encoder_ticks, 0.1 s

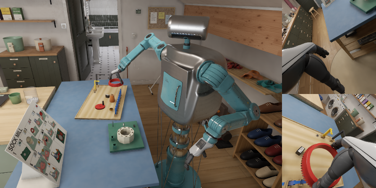R joints 67 108 -98 112 37 -47 94, 281 -626 142, 0 0 -100, 53 -85 0, 96, tips 15 -20 119, 21 112 121, 4 111 123. L joints -45 14 34 144 38 -73 -4, 191 365 90, -14 -3 -99, -99 -5 14, 96, tips 15 12 123, 21 -106 124, 4 -106 125. Torso joints 392. Base. Camera 725 846 794, -38 -81 -45, -91 42 1
2805,3276,931,3321,2474,1514,3112,96,15,-20,119,21,112,121,4,111,123,1534,2208,2439,3685,2484,1218,1999,96,15,12,123,21,-106,124,4,-106,125,392,0,0,2048

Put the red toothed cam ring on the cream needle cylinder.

2797,3306,952,3426,2452,1567,3005,96,14,-6,123,20,95,126,5,103,124,1534,2208,2439,3685,2484,1218,1999,96,15,12,123,21,-106,124,4,-106,125,392,0,0,2048
